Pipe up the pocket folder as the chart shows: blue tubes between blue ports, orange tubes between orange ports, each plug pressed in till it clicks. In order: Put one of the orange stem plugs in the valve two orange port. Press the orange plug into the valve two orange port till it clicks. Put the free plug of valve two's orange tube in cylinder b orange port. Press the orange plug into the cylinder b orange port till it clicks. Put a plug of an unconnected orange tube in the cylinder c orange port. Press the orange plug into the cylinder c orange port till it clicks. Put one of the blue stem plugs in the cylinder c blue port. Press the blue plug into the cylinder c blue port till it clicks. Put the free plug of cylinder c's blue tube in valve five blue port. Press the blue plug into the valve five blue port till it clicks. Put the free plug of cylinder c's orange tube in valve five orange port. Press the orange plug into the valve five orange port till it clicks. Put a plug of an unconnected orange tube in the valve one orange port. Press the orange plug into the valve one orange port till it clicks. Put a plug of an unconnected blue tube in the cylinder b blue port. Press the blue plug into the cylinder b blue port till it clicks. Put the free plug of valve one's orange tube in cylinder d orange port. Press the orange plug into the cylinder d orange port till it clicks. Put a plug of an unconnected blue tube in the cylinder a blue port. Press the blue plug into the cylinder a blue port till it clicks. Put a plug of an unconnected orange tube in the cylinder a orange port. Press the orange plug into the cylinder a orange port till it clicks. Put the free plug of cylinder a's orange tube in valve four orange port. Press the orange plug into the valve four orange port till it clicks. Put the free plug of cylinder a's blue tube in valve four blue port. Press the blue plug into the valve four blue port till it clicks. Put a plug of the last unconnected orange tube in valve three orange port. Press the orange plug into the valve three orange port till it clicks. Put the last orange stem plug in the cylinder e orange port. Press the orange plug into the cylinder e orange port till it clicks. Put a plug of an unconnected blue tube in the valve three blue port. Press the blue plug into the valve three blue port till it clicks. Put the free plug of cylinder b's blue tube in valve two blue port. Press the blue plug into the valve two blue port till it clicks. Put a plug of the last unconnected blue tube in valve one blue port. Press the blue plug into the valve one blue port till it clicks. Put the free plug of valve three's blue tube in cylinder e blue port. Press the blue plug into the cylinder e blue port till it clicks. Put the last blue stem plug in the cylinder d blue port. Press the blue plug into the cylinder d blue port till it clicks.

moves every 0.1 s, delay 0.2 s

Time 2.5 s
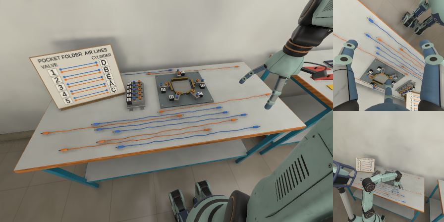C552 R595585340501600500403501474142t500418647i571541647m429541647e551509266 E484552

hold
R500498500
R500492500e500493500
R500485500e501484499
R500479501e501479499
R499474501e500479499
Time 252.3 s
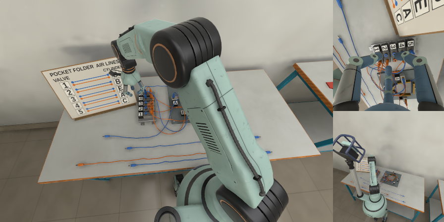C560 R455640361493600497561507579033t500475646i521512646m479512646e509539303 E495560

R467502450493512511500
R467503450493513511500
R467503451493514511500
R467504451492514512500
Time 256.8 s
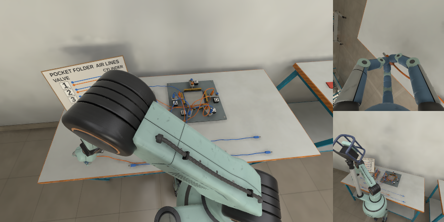C560 R399667284443582494582558504002t500494642i510502644m490502644e481543274 E495560

R519493511500500491500
R521492512500501489500
R524491514500501487500
R532488519500501483500
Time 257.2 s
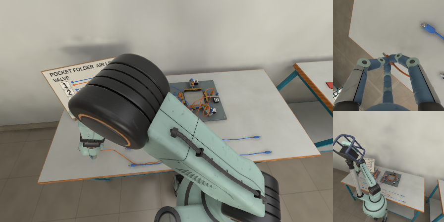C560 R407663289454588495588547503002t500494642i510502644m490502644e486538275 E495560

R540484525500502478500
R547482529501502473500
R549483529501502471500
R550484529500502470500
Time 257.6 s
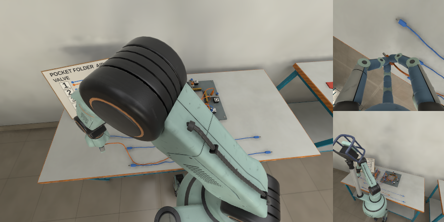C560 R422657297477597495597524501002t500494642i510502644m490502644e492533277 E495560

R551485528500502470500
R553487526500502471500
R554489525500502472500
R554490525500501473500
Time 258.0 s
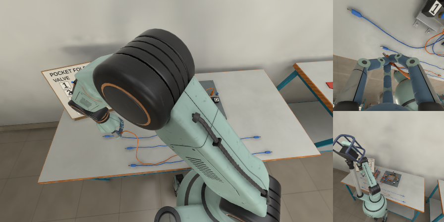C560 R445650310519598495598481498002t500494642i510502644m490502644e494534281 E495560

R555491524500501474500
R555491526500501477500
R554492528499501480500
R551493532499500485500
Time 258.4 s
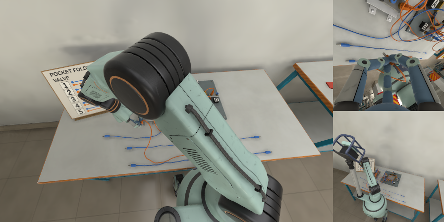C560 R470645320554584493584446495002t500494642i510502644m490502644e494538287 E495560

R547493537500498491500
R544494543500496495500
R539496547500494498500
R532497553500493499500
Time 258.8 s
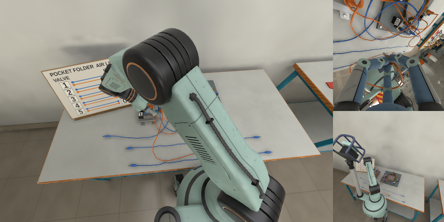C560 R494641334571570493570429495002t500494642i510502644m490502644e499540295 E495560

R524497555499493500500
R515499558499491500500
R506500560500488500500
R492501557501483500500
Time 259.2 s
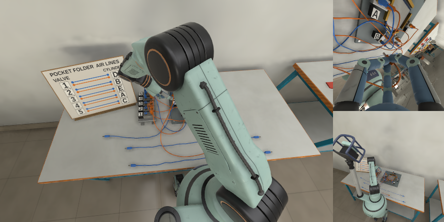C560 R509639357573569498569427501002t500494642i510502644m490502644e507542304 E495560

R479501550500476500500
R463501528500471500500
R450501501501468500500
R445501478501467501500
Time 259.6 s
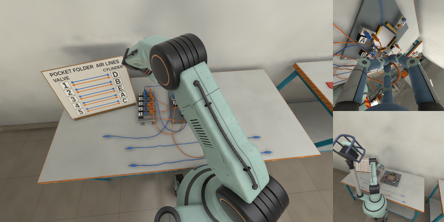C560 R507639382571569516566427518002t500494642i510502644m490502644e506551311 E495560

R448502466500469501500
R456509462500472500500
R465521462499477500500
R477533473499486501500
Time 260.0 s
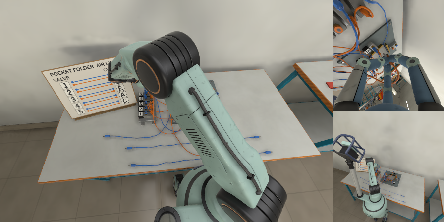C560 R485639378556568547551427546002t500494642i510502644m490502644e499543300 E495560

R489543487
R497542496500499500500
R499533499
R500520500
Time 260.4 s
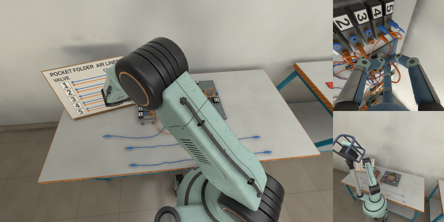C560 R473652366543569558539427556002t500494642i510502644m490502644e493545295 E495560

hold
hold
R500500500
hold
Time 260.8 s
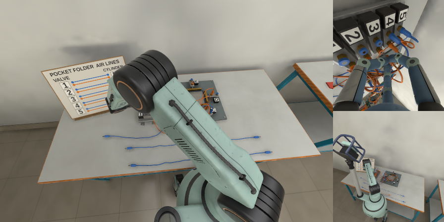C560 R473662366544568559539427556002t500494642i510502644m490502644e490551297 E495560

hold
R503503499500500501500i484495491
R506506499
R506506500501500501500
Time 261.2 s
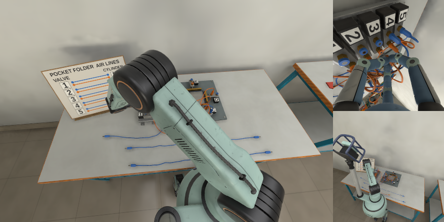C560 R473662366543568558539427556002t500494642i510502644m490502644e490551297 E495560

R504505501t500507496i483494490m517494490
R503504502
R504503502
R501502500
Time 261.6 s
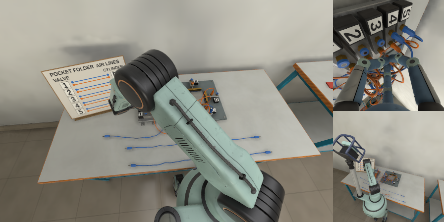C560 R475664366542569559540427556002t500494642i510502644m490502644e490551297 E495560

R498501499
R499502500
R501504500
R501506500t500506497
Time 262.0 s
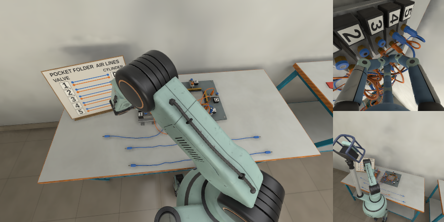C560 R475665366542569559540427556001t500495642i510502644m490502644e490552298 E495560

R500507500
Ri483493490
Rt500506497
Rm518492490
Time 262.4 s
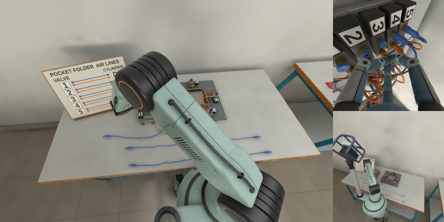C560 R475667366542568559540427555001t500495642i510503644m490503644e490553298 E495560

hold
R501503501t500509494i479491486m521490486
R501504501t500514490i472487479m528487478
R501505501499500500500t500515490
R500504501497500501500t500508495i479490486m521490486
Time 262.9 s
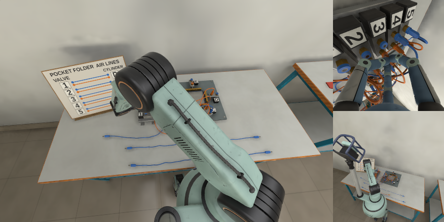C560 R475667366542568559540427555001t500496642i510503644m490503645e489553299 E495560

R501502501494500504500t500495502i493498496m507498496
R502497502485500510500t500486505i504504501m496504501
R503492503476500516500t500486505i505506502m494506502
R505488505472500519500i506506502m494507502
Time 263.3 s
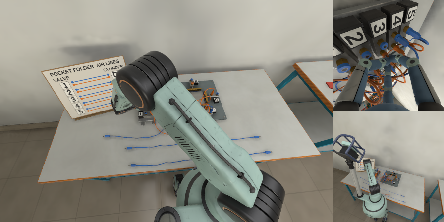C560 R476667366541572557542430558001t500496642i510504645m490504645e491552299 E495560

R505486507470500521500t500497501i503505502m496505502
R503487508471500521500m499501501
R502489508475500519500t500504500i497499500m503497500
R500493505484500513500t500505500i496497500m505497500
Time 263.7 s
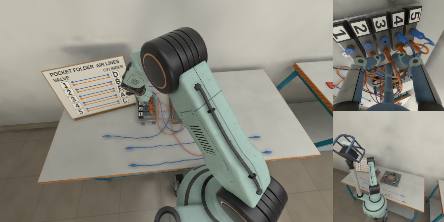C560 R477664367518596523556471578020t500483646i516509646m485510646e506543304 E495560

Ri495497500m505497500
Rt500504500i496497500m505497500
R500500500t500504501i495497500m505497500
Rt500504500i495497499m505497499
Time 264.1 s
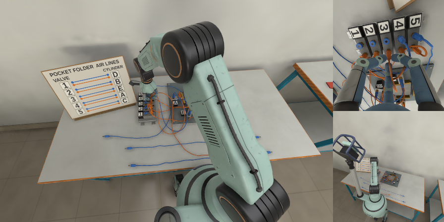C560 R477661368500600500559500581012t500487646i513508647m488507647e513544310 E495560

Rt500505500i495497500m505497500
Rt500506500i495497500m506497500
Ri495497500
R499505499t500506500i493497499m503499499
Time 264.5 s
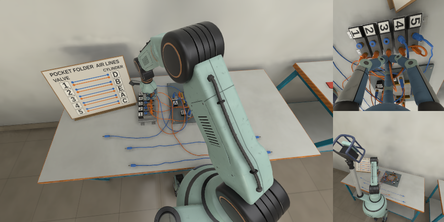C560 R477661368500600500559500581002t500492647i509505647m492504647e513544310 E495560

R499510499t500503498i492496498
R499512499t500513493i484491490m517490490
R500514499t500517490i478487484m524485484
Rt500513493i484490489m518489489
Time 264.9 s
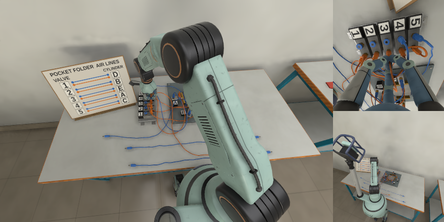C560 R477661369499600501559500581000t500495648i507505649m492506649e513544310 E495560

R501512498t500509496i490494494m513491494
hold
hold
R500509500i489493493m513491493
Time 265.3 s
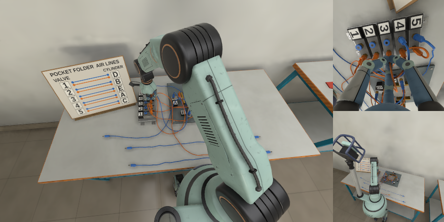C560 R476663368499600501559500581000t500495647i506504648m493506648e512545311 E495560

hold
R500506500t500505497i493495495m509493495
R500500499t500494499i503501498m498500498
R500496499t500483499i514508498m487506498
R500492500t500483499i516510499m484508499
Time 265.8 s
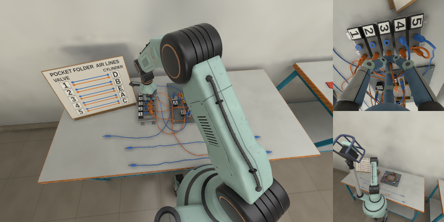C560 R477663368500600501559500581000t500494648i507504648m493505648e512545311 E495560

R500484500t500484500i515510499m485508499
R500475500i508505500m492505500
R500469500
R500467500
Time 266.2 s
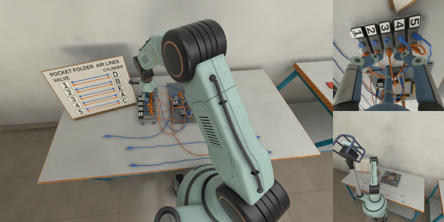C560 R477657368500600500559500581033t500476647i522512646m478512646e514543309 E495560

R505471495499499500500
R514476488498497499500
R526484478496493498500
R537492468493487497500
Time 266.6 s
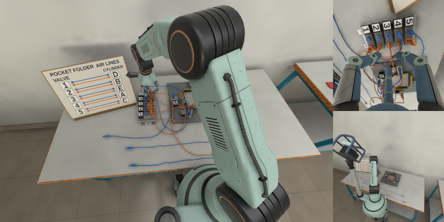C560 R479644366500600500558500582038t500473647i523513646m477514646e517535304 E495560

R544498462490481497500
R547501461488477496500
R546503461486474495500
R546503460485472494500
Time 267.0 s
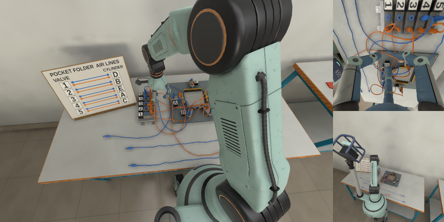C560 R495641352504599489538508592038t500473647i523513646m477514646e524526298 E495560

R545503462485471494500
R544504463485471493500
R543505462484470493500
R542506463484470494500
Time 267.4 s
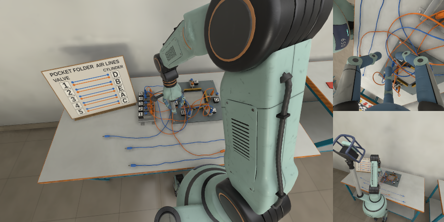C560 R515642334520594473499527596038t500473647i523513646m477514646e529522294 E495560

R541508464485470494500
R541512463485470493500
R542518463485470493500
R541524464485471494500
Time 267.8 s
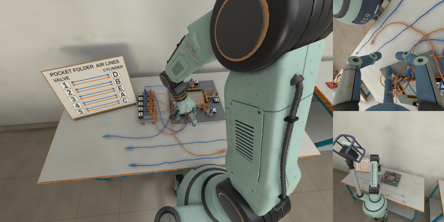C560 R533644317542585467462549578038t500473647i523513646m477514646e530520292 E495560

R538531466486473494500
R537537467487474495500
R534540471489478496500
R532543473490481496500
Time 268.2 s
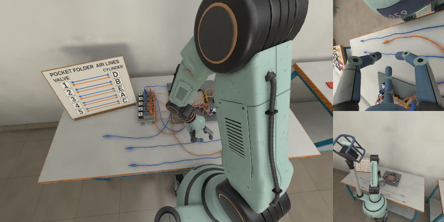C560 R551656301562573472440567544038t500473647i523513646m477514646e526525297 E495560

R526541480493486497500
R519536487497493499500
R512524493
R504510498
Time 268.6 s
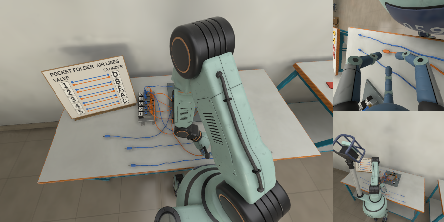C560 R564674290571567479436574519038t500473647i523513646m477514646e518542311 E495560

hold
R500500500500499500500
hold
hold
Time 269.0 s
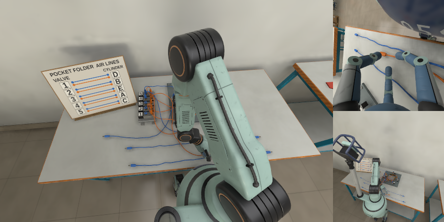C560 R566678289571567479436574519038t500473647i523513646m477514646e517550316 E495560

R505495502500499500500
R512488504500497500500
R516493505500496500500
R517505506500497500500
